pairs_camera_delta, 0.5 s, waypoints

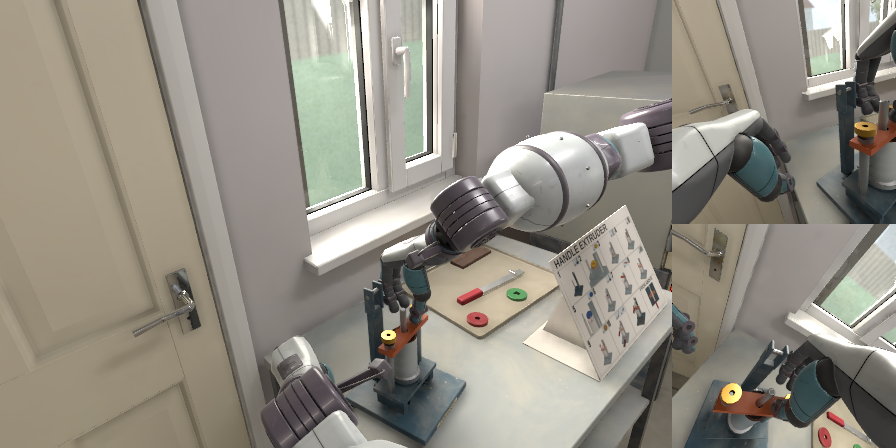R 129 152 804, 9 89 44, -52 -34 79, 25, tips 23 35 153, 34 80 155, 9 80 154. L -28 267 733, 24 59 77, 59 55 -60, 20, tips 22 -38 153, 30 -78 154, 6 -78 155. Base. Camera 663, -9 -90 -42

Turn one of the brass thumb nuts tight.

R: position x=+30 y=-2 z=-3 rotation rx=-0.3 ry=-0.2 rz=+0.5 grip=-2 thumb thumb_x=-2 thumb_y=+1 thumb_z=+0 index index_x=+0 index_y=+0 index_z=+0 middle middle_x=+0 middle_y=+0 middle_z=-1 | L: position x=+0 y=+0 z=+0 rotation rx=-0.2 ry=-0.3 rz=+0.0 grip=+1 thumb thumb_x=+0 thumb_y=+0 thumb_z=-1 index index_x=+0 index_y=-1 index_z=+0 middle middle_x=-1 middle_y=+0 middle_z=+0 | base forward=+0 left=+0 turn_left=+0.0
